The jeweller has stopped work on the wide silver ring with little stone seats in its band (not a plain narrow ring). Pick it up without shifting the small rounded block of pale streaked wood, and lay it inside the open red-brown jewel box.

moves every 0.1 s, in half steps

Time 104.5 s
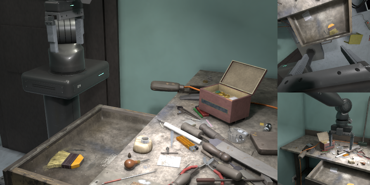C521 R449551476500600500459500409110e426456567

R500500500500500500460
R507504495500498500460
R518510489500494500460
R539522475500486500500
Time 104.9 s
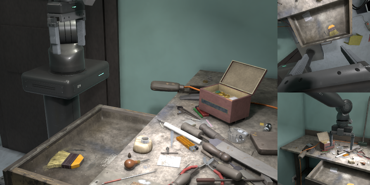C521 R451552474500600500461500408109e427456565

R559534458500478500500
R576546445500472500460
R584550443500470500460
R589550442500470500460
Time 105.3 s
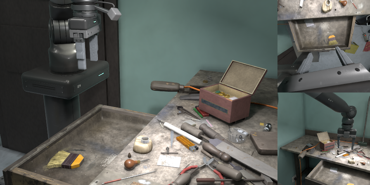C521 R467561463500600500480500402073e433461551

R587550439500472500466
R587552439498472500500
R587552441498472500500
R586554443498470500500
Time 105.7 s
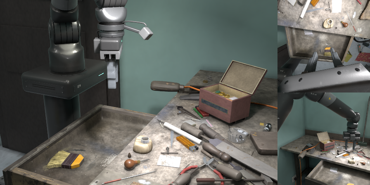C521 R485572451500600500500500400044e442472535

R584558443500470500500
R578564446500472500500
R571570450498472500500
R554568463498478498500
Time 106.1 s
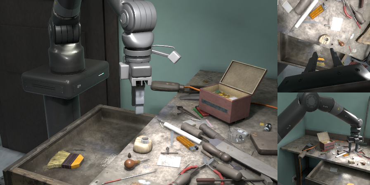C521 R500585440499600500521500402044e452486521

R531558477498486498500
R514536489498492500500
R505518497
R500506500
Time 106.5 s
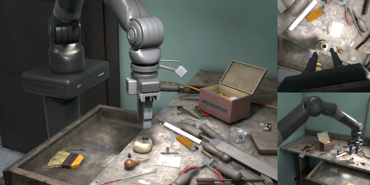C521 R503592438500600500525500403044e455493516

hold
hold
R502508500
R504520499
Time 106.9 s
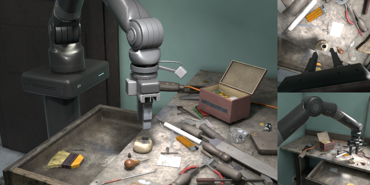C521 R503594438500600500525500403044e455493516

R506540499
R505550497
R504550499
R502536498500500500460
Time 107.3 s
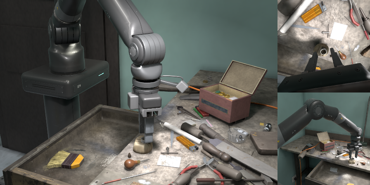C521 R504603438500600500525500403044e457497514

R500524502500500500460
R498514500500500500460
R498506500
hold
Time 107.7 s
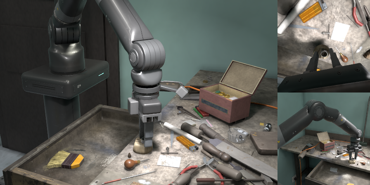C521 R504605438500600500525500403033e457499513

R500502500500500500463
hold
hold
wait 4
R500490502
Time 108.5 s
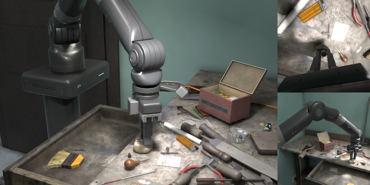C521 R504605438500600500525500403021e457499513

R502474502
R506446503
R514426511500498500500
R532420526500494500500
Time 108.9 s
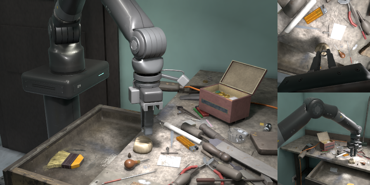C521 R505596439500600500526500403021e456495516

R549426542500490500500
R564444557500488500500
R575462565502488500500
R580480570502488500500
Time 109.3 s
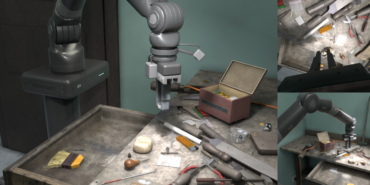C521 R518584449500600500533500406021e460489523

R580492570500488500500
R582496571500488500500
R582498571500488500500
R582500571500488500500
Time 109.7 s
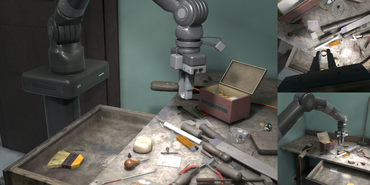C521 R535583464500600500541500409021e467488529

R582500571500488498500
R582500571500488498500
R582500573500488500500
R580502572500488500500
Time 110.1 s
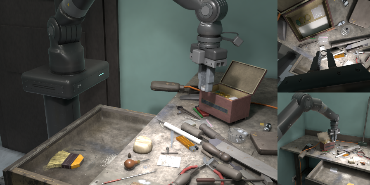C521 R549583477500600500548500412021e475489534

R577502566500490500500
R561506552500492500500
R545510539
R524512521
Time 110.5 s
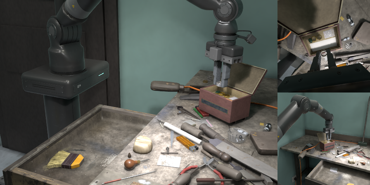C521 R564584489500600500554500416021e483493537

R512508510
hold
hold
hold
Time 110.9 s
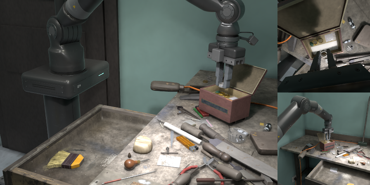C521 R566586491500600500554500416021e484494538

R498506500
R500516500
R500532500
R500542500
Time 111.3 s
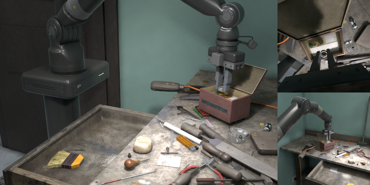C521 R566589491500600500554500416021e484495537

R498538500
R498526500
R500516500
R500512500500500500510
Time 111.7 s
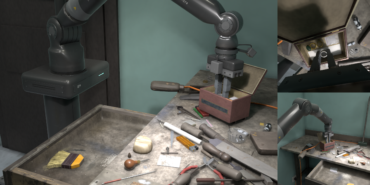C521 R566595491500600500554500416021e485497536

R500506500500500500508
hold
hold
hold
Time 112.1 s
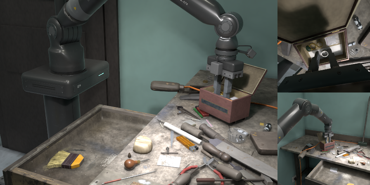C521 R566596491500600500554500416029e486497536

hold
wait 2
R500492500
R500482500
R500462500
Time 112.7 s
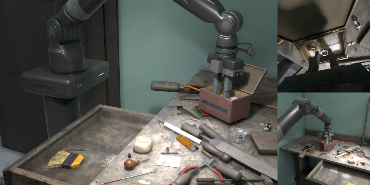C521 R566594491500600500554500416029e485497536

R500444500500500500531
R500422500
R500410500
R500408500
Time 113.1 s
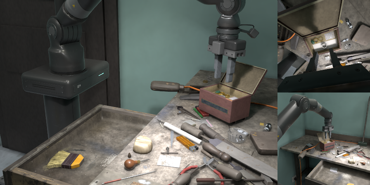C521 R566578491500600500554500416042e482492539

R500416500
R502438500
R502462500
R500484500
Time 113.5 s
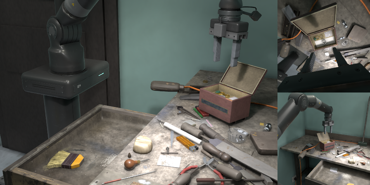C521 R566566491500600500554500416060e481489540

hold
hold
hold
hold
